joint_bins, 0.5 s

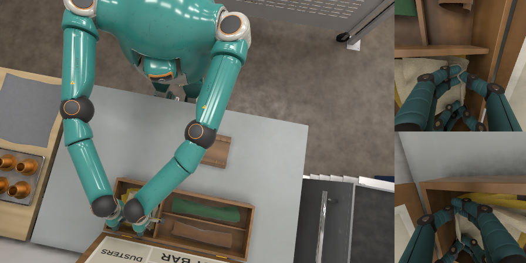R joints 98 16 -82 30 83 -64 -142, 708 -45 896, 37 0 -93, -93 0 -37, 0, tips 0 -7 144, 12 -8 142, -12 3 146. L joints 101 18 -92 35 -90 61 40, 707 50 899, 38 0 -92, 92 -1 38, 0, tips 0 7 142, 12 -7 144, -12 -6 144. Torso joints 469. Base. Camera 462 205 1804, -16 -3 -99, -20 98 0

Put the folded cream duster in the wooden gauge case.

125 127 128 127 127 130 129 0 128 128 128 128 128 128 128 128 128 125 127 127 127 127 125 128 1 128 128 128 128 128 128 128 128 128 128 128 128 128
